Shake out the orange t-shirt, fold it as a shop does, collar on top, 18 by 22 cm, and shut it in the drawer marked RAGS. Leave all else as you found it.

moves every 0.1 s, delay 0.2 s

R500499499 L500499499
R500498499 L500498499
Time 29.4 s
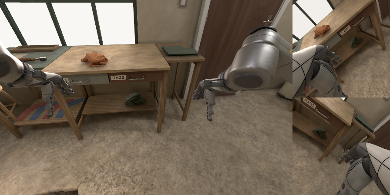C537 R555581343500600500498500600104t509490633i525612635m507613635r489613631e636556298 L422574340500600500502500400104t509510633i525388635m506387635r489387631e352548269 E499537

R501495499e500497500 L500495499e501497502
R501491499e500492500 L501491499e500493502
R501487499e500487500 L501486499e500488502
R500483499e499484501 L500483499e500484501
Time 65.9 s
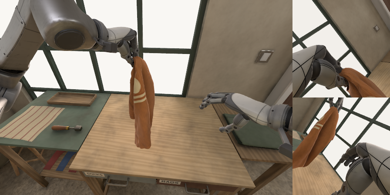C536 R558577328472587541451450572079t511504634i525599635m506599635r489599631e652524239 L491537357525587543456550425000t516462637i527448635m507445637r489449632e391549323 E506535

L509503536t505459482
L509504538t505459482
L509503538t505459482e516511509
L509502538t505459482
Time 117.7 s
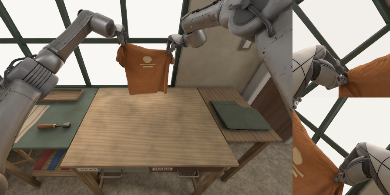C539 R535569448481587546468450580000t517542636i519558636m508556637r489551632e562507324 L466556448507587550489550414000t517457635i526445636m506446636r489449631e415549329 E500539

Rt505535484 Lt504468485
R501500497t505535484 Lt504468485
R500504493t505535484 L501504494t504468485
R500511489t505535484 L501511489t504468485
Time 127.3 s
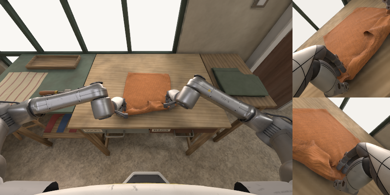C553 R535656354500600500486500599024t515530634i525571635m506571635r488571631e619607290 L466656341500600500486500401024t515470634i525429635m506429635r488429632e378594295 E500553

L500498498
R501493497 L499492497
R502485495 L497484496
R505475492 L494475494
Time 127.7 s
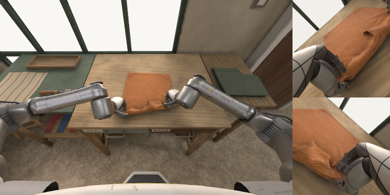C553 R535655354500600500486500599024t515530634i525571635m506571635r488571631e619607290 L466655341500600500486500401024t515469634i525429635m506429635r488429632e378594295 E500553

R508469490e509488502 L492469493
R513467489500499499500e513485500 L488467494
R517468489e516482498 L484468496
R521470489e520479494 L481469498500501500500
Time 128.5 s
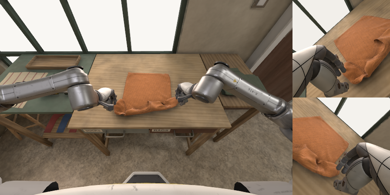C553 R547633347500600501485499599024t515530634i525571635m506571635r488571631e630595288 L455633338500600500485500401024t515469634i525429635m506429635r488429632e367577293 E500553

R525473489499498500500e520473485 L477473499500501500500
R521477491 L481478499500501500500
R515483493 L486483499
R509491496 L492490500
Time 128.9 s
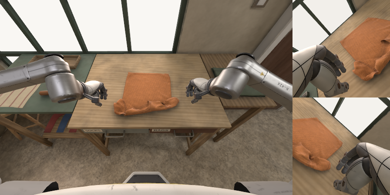C553 R557622343500600500483500598024t515530634i525571635m506571635r488571631e640584282 L446621338500600501484501401024t515469634i525429635m506429635r488429632e360564286 E500553

L497496500
hold
hold
R493503502499500499500t500498500i499502500m500502500r500503500 L503503499500501500500t500503500i500498500m500497500r500497500
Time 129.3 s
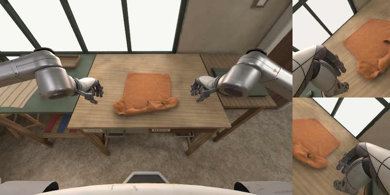C553 R561619342500600500482500598024t515530634i525571635m506571635r488571631e644579279 L443618339500600501483500401024t515469634i525429635m506429635r488429632e357559283 E500553

R485507505498501499500t499495500i499505500m500506500r500506500 L507508499i500497500
R476513510496502499500t499494500i500506500m500506500r500507500 L510514501500502500500
R469517513495503500500 L512517502
R466518515495503500500 L514519502500502500500
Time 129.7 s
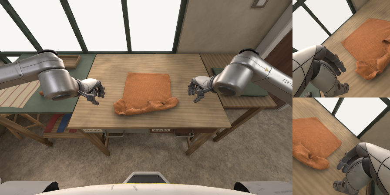C553 R555622344501600497484503599034t515526634i525576635m506576635r488576631e638583286 L446621339500600500482500402029t515472634i525427635m507427635r488426632e358563285 E500553

R466518514495502499500 L515519501500502500500
R466518513495502499500e463521529 L515519500500502500500
R466518513495503499500e462520526 L514518501500502500500
R467518514495503500500e462516524 L514518502500502500500
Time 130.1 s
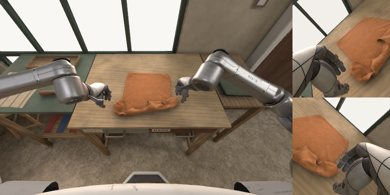C553 R543629349502599489487511599037t514524634i525577635m506577635r488579632e628590295 L451629340499600500479500402030t515472634i525426635m507426635r488426632e362568288 E500553

R467518514495503500500e463513522 L514518501500502499500
R467518514495503500500e463512520 L515519501500502499500
R467519513495502499500e462511518 L514519501500502500500
R472521511495502499500 L513522501500502500500
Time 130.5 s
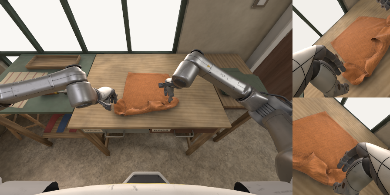C553 R529637354502598481492519598037t514524634i525577635m506577635r488579632e612597305 L457637341500600499477499403030t515472634i525426635m507426635r488426632e366576291 E500553

R478525509496502500500 L510526501
R486528505 L508531499501501500500
R492530501 L505533499
R497527499e494514493 L503529498
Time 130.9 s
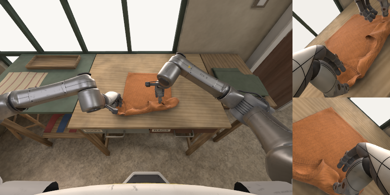C553 R518648359502596473495527596037t514524634i525577635m506577635r488579632e598602311 L462649342500600499474499403030t515472634i525426635m507426635r488426632e372585293 E500553

R499520499e496512493 L502522499
R500511499 L501512499
hold
hold
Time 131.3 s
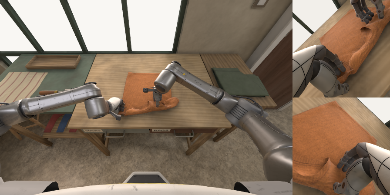C553 R516657359502597474494526596037t514524634i525577635m506577635r488579632e596606309 L463659342500600500474500403030t515472634i525426635m507426635r488426632e373591291 E500553

hold
hold
R501499499
R502499499
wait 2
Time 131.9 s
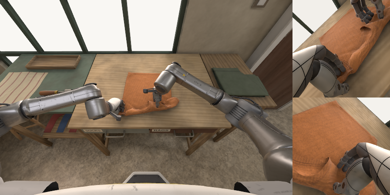C553 R516657359502597474494526596037t514524634i525577635m506577635r488579632e596606309 L462659342500600500474500403030t515472634i525426635m507426635r488426632e373591291 E500553

hold
Rt500503500i500496500m500497500r500496500 Lt500497500i500503500m500503500r500504500
R500500498t501504500i500495500m500496500r500495500 Lt501496500i500504500m500504500r500506500
R500501498t501504500i500495500m500496500r500495500 Lt501496500i500504500m500504500r500506500
R500501498t501504500i500495500m500496500r500495500 Lt501497500i500505500m500504500r500506500
R501501498i500495500m500496500r500495500 Lt500497500i500504500m500504500r500506500
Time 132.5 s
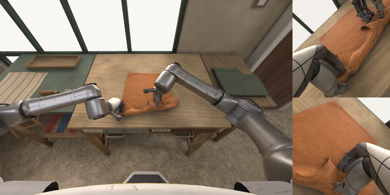C553 R517657359502597474494526596032t515527634i525574635m506575635r488575632e596606309 L462659342500600500474500403025t515470634i525429635m506429635r488430632e373591291 E500553

R501501498t500503500i500495500m500496500r500495500 L501500499i500505500m500504500r500506500
Rt500503500i500495500m500496500r500494500 Lt500497500i500505500m500504500r500506500
R500500498t500503500i500494500m500496500r500494500 Lt500497500i500505500m500504500r500506499
Rt501503500i500494500m500496500r500494500 Lt500497500i500505500m500504500r500506499
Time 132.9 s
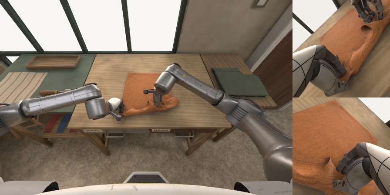C553 R517658359502597474494526596021t515531634i525567636m506569635r488568632e596607308 L463659342500600500474500403015t516466634i525435635m506435635r488438632e373591291 E500553

R500500499t501504500i500494499m500496500r500494500 Lt500497500i500505500m500504500r500506500
Ri500494499m500495500r500494500 Lt501497500i500505500m500504500r500505500
Rt501504500i500495500m500495500r500494500 Lt501496500i500506500m500505500r500504500
Rt501504500i500496500m500495500r500494500 Li500506499m500505500
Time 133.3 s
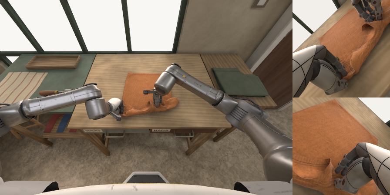C553 R517658358502597474494526596012t516534634i525560635m506564635r488561632e596607308 L463659342500600500474500403007t516463634i525441636m506439635r488445631e373591291 E500553

Ri500496500m500495500r500494500 Lt501496500i500506498m500505500
Rt501504500i500495499m500495500 Lt501496500m500505500
Rt501504500m500495500 Lt501494500m500505500
Rt501504500m500495500 Lt501493500i499502500
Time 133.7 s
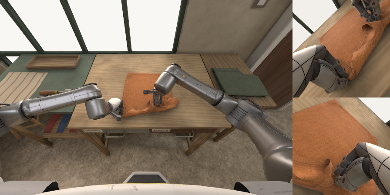C553 R517658358502597474494526596000t517539634i525554635m506557635r488552632e596607308 L463659342500600500474500403000t517461635i526447635m507445636r488449631e373591291 E500553

Rt501505500m500496500 Lt501491498m500504498
Rt501506500 Lt502479493i497509497m499508496
Rt501507498i498498499m500496498 Lt504469486i495515493m499511493
Rt502519493i496491496m499492496 Lt504467485i495515493m499513493
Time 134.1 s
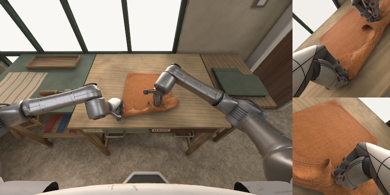C553 R517658358502597474494526596000t517540635i526554635m507554636r488551632e596607308 L463659342500600500474500403000t517459636i525447635m507446637r488449631e373591291 E500553

Rt504530487i495484493m499489494 Lt504468485
Rt504533485i495482492m499489494 Lt504468485i494513494
Rt504532485 Lt504468485
Rt504532485 Lt504468485i495514493
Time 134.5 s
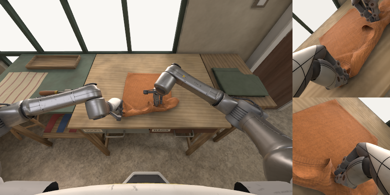C553 R517658358502597474494526596000t517542635i525553635m507553636r488551632e596607308 L462659342500600500474500403000t517457635i526451634m510444637r488449631e373591291 E500553

Rt504532485 Lt504468485
Rt504532485i494486493 Lt504468485
Rt504532485 Lt504468485
R501497498501500500500t504531486i494485493 L501497499t504468485
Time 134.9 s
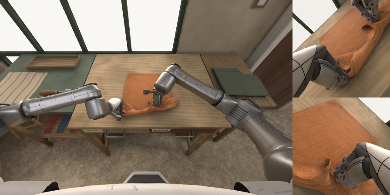C553 R517658358502597474494526596000t517543635i526551635m508553636r488551632e596607308 L462659342500600500474500403000t517457635i524449635m510444637r488449631e373591291 E500553

R501493497502500500500t504531486 L501493499t504468485
R501489494504500500500t504531486 L501488499t504468485
R501484492505501500500t504531485 L502483499t504468485
R502482489506501501500t504531485 L502480500500499500500t504468485
R502482488506500501500t504531485 L502480500500498500500t504468485
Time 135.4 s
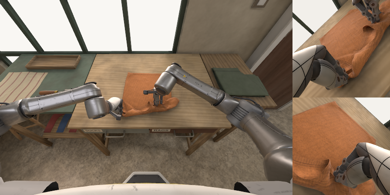C553 R517656358502597477494523597000t517543635i526550634m508553636r488551632e597606308 L463656342500600500474500403000t517457635i524449635m509444638r488449631e373590292 E500553

R502484486506500500500t504531485e507501495 L502481500500498500500t504468485
R502485484507500500500t504531485 L501482501500497500500t504468485
R502488485506500500500t504531485 L501484500500497500500t504468485
R502491487504500500500t504531485 L502487500500498500500t504468485
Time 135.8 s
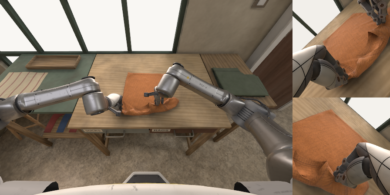C553 R517649354501599486495514599000t517543635i526550634m508553636r488551632e601605307 L463649342500600500476500403000t517457635i524449635m509444638r488449631e373587294 E500553

R501494492503500500500t504531485 L501491500t504468485
R501497496t504531485 Lt504468485
Rt504531485 Lt504468485
Rt504531485 Lt504468485
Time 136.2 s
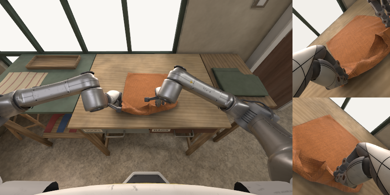C553 R518646349501600493495507600000t517543635i526550634m508553636r488551632e603606305 L463643343500600500479500402000t517457635i524449635m509444638r488449631e373584296 E500553

Rt504531485 Lt504468485
Rt504531485 L501499499t504468485
Rt504531485 Lt504468485
Rt504531485 L502499499t504468485
Rt504531485 Lt504468485
Rt504531485 Lt504468485
Rt504531485 Lt504468485
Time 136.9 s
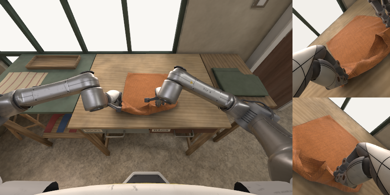C553 R518646349501600493495507600000t517543635i526550634m508553636r488551632e603606305 L464644342500600500479500402000t517457635i524449635m509444638r488449631e373584296 E500553

Rt504531485 Lt504468485
Rt504531485 Lt504468485
R501500497t504531485 L499499499500500502500t504468485
R501500494501500500500t504531485 L497498497501500505500t504468485
R502501491502500501500t504531485 L495498496502501508500t504468485
R502501487503500501500t504531485 L493497494503502511500t504468485e507501507
R503502485503500500500t504531485 L493498493504502514500t504468485
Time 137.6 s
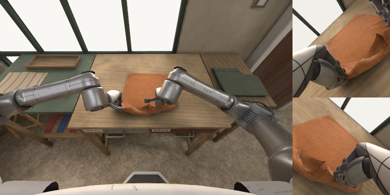C553 R518646348501600494495507600000t517543635i526550634m508553636r488551632e604606305 L463643342497600500479500402000t517457635i524449635m509444638r488449631e374584297 E500553

R503502484503500500500t504531485 L492499493504502515500t504468485
R503504485503500500500t504531485 L493501494503502513500t504468485
R503506486503499500500t504531485 L494505494502503511500t504468485
R502507486t504531485e504508489 L496509494502503508500t504468485
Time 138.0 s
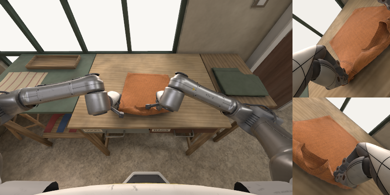C553 R519647342500600498495502600000t517543635i526550634m508553636r488551632e607608301 L458643340477597506476500403000t517457635i524449635m509444638r488449631e377584301 E500553

R502509486502500500500t504531485 L497513495501503505500t504468485
R501511486t504531485 L499516495500503502500t504468485
R501512487502500500500t504531485e505499497 L500517495500503501500t504468485
R501513488502500501500t504531485e507485510 L501517495500503499500t504468485
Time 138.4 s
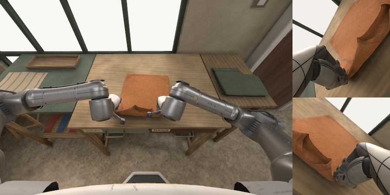C553 R520650337500600502494498600000t517543635i526550634m508553636r488551632e608611297 L456647338468594509472500404000t517457635i524449635m509444637r488449631e378586301 E500553

R501513490502500501500t504531485e506473521 L502517496499503496500t504468485
R501512491501500500500t504531485e502471524 L502515497498502494500t504468485
R501508493501500500500t504531485e498475521 L501512498498502495500t504468485
R501505496t504531485e499483514 L501507498t504468485
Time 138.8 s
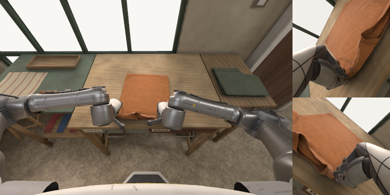C553 R520655333499600504495496600000t517543635i526550634m508553636r488551632e610606300 L457654337470595510468500405000t517457635i524449634m509444637r488449631e378588299 E500553

Rt504531485e499492507 Lt504468485
Rt504531485 L501499498500500499500t504468485
Rt504531485 Lt504468485
Rt504531485 Lt504468485
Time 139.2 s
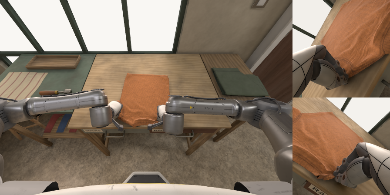C553 R520658331499600505495495600000t517543635i526550634m508553636r488551632e610599306 L458658337475596508467499406000t517457635i524449634m509444638r488449631e377589297 E500553

Rt504531485 Lt504468485
Rt504531485 L500499500t504468485
R500500499t504531485 Lt504468485
Rt504531485 Lt504468485
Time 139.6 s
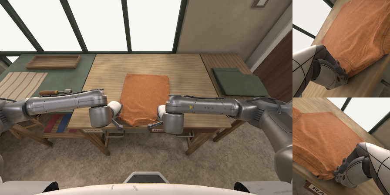C553 R520658332499600505495495600000t517543635i526550634m508553636r488551632e610599306 L457657337475597508467499406000t517457635i524449634m509444638r488449631e376589296 E500553

Rt504531485 L500500499t504468485
Rt504531485 Lt504468485
Rt504531485 Lt504468485
Rt504531485 Lt504468485
Rt504531485 Lt504468485
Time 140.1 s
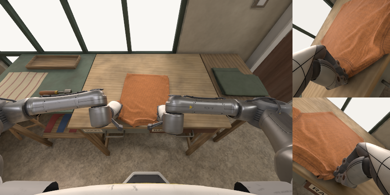C553 R520658331499600505495495600000t517543635i526550634m508553636r488551632e610599306 L457658337475597508467499406000t517457635i524449634m509444638r488449631e376589296 E500553

R500499498t503527488i495490495m498492495r500502500 Lt503473488i497511495m496511494r500498500
R500499497t501511495i498501499m499503498r500511501 L500498498t501490495i500498499m498500497r500492500
R500499496t499493499i500515501m499515501r500515501 L500497498t499507499i502487502m499488498r500480502
R501498496t498486500i500516501m499512500r500515499 L500497498t498514500i501488500m500487500r500486500
R501497497t497484501i499517500m499513500r500510499 L500497498t497515501i501486500m499486500r500492499
R501497497t499492501i500507500m500506499 Lt499508501i499491500m499494500r500496499
